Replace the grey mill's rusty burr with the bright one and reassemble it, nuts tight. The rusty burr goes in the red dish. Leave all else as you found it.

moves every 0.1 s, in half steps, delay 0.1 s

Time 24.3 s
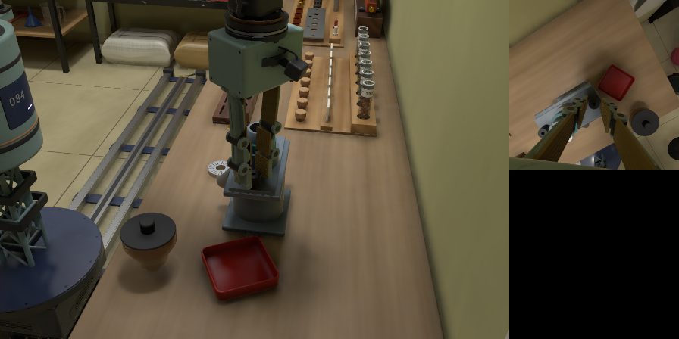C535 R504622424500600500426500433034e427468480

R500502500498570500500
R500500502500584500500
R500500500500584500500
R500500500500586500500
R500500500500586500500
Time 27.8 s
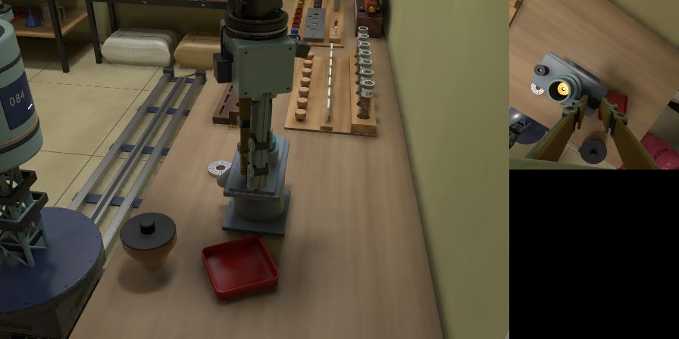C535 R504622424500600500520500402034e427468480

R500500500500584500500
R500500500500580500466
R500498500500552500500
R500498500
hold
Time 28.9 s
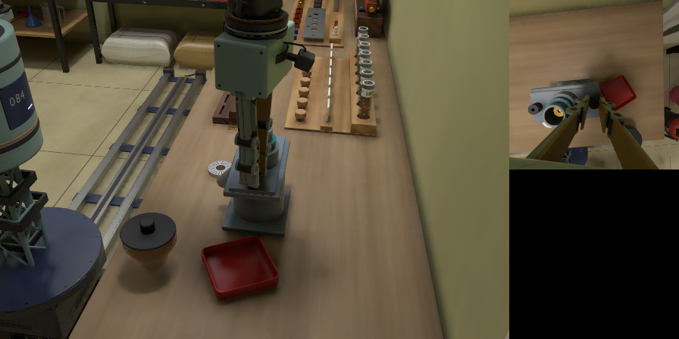C535 R504622424500600500468500405024e427468480

R500498500500416500500
R500498500500414500500
R500500500500414500500
R500500500500414500500
R500500500500416500500
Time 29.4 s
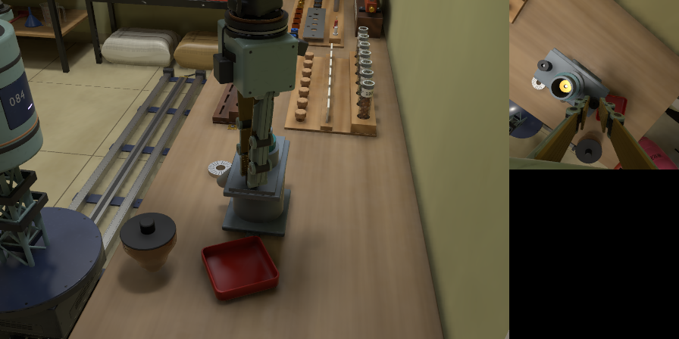C535 R504622425500600500543500410024e427468480

R500500500500416500500
R500500500500414500500
R500500500500414500500
R500500500500414500500
R500500500500416500500
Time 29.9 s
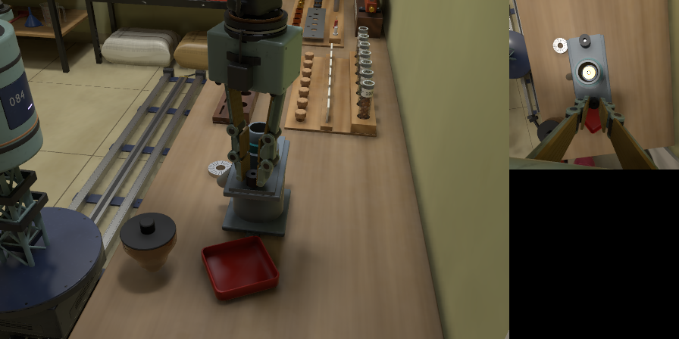C535 R504622425500600500594500465024e427468480

R500500500500416500500
R500500500500414500500
R500500500500414500500
R500500500500416500500
R500500500500416500500
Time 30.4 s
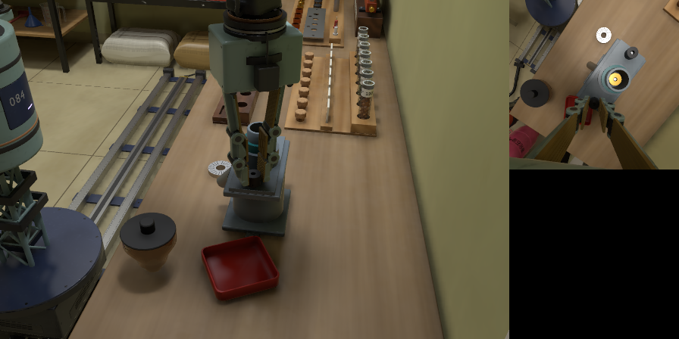C535 R504622425500600500592500540024e426467480

R500500500500414500500
R500500500500414500500
R500500500500414500500
R500500500500416502500
R500500500500416502500
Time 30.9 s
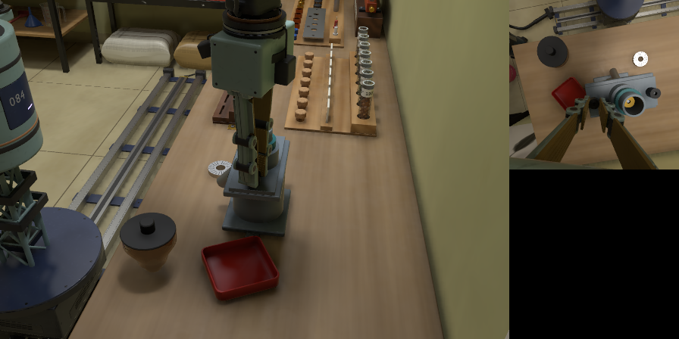C535 R504622424501600500538500593024e426467480

R500500500500416500500
R500500500500414500500
R500500500500414500500
R500500500500414500500
R500500500500414500500
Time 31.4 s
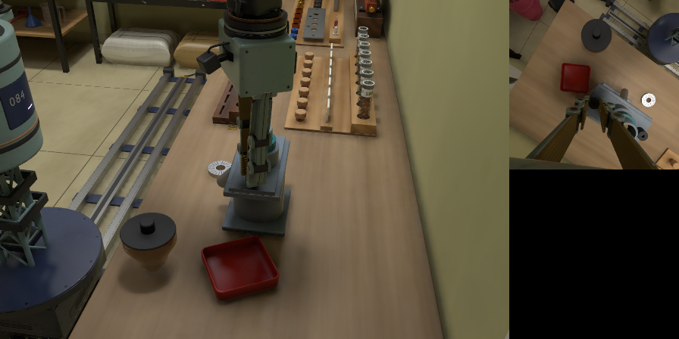C535 R504622424500600500463500593024e426468480

R500500500500416500500
R500500500500416500500
R500500500500414500500
R500500500500414500500
R500500500500416500500
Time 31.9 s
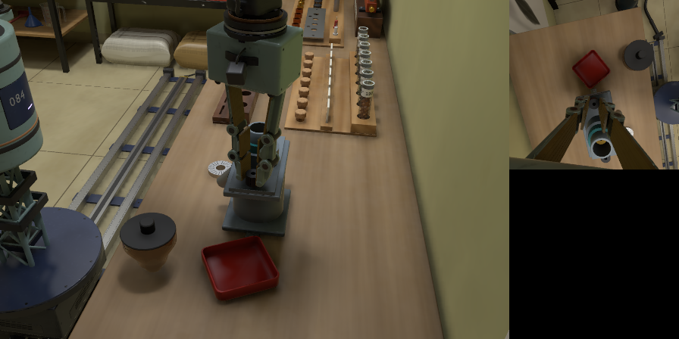C535 R504622424500600500408500540024e426468480

R500500500500416500500
R500500500500414500500
R500500500500414500500
R500500500500414500500
R500500500500422500510
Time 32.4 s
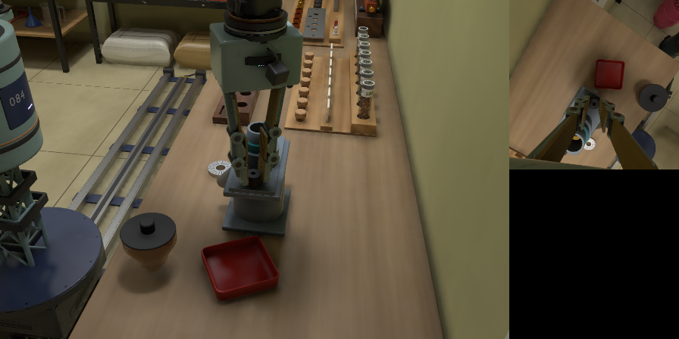C535 R504622424500600500406500465024e426468480

R500502500500450500509
R500502500500480500500
hold
hold
R500498500
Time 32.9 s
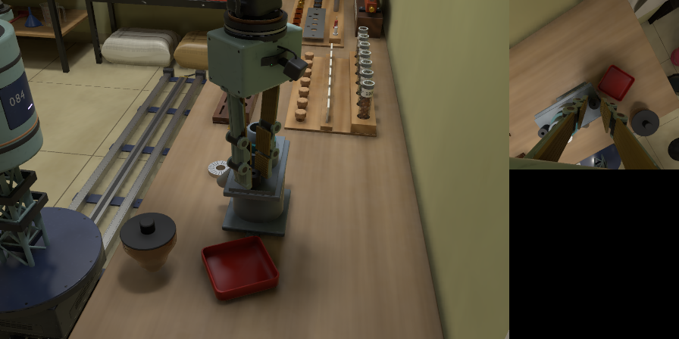C535 R504622424500600500426500433034e427468480

hold
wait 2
R500500500500534500500
R500500500500568500500
R500500500500584500500
R500500500500586500500
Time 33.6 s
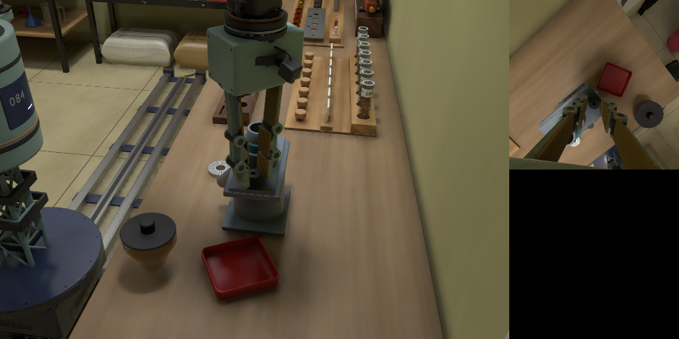C535 R504622424500600500412500452034e426468480

R500500500500586500500
R500500500500586500500
R500500500500584500500
R500500500500584500500
R500500500500586500500
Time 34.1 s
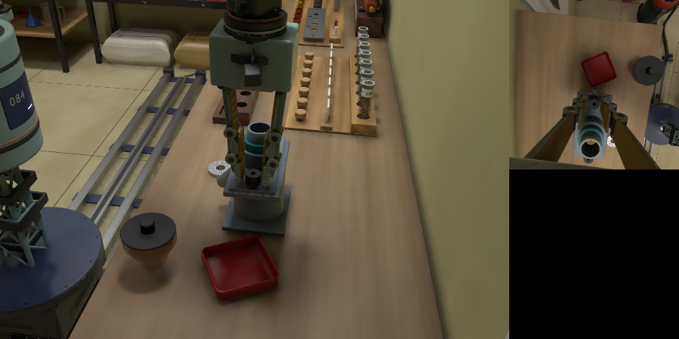C535 R504622424500600500404500527034e426468480

R500500500500586500500
R500500500500586500500
R500500500500584500500
R500500500500584500500
R500500500500584500500
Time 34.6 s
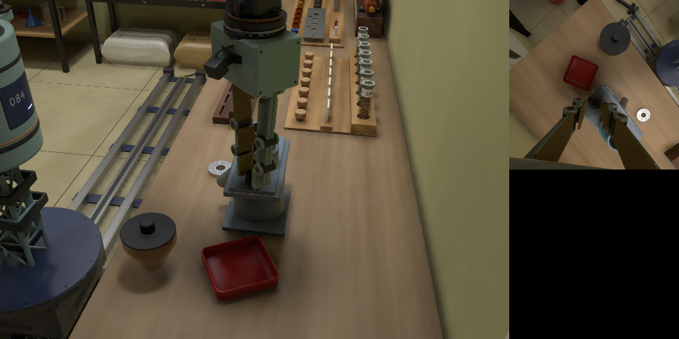C535 R504622424500600500450500586034e426468480

R500500500500586500500
R500500500500586500500
R500500500500584500500
R500500500500584500500
R500500500500584500500
